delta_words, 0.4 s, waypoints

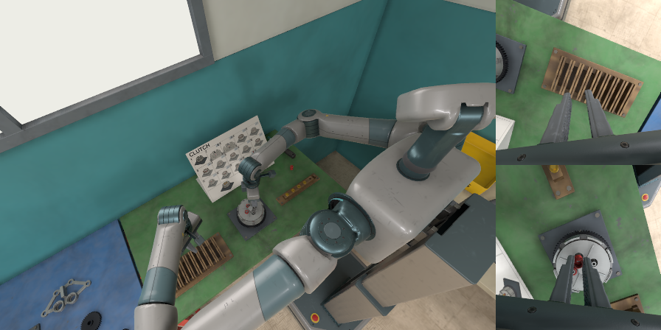R -41 938 495, 0 100 0, 7 0 -100, 15. L -264 867 280, 1 100 1, -44 1 -90, 25. Base. Camera 1065, -6 80 60, 100 8 0

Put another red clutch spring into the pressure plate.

R down 2 near 1 tipaway 0 close 15 L right 1 up 1 tipleft 1 B500500500
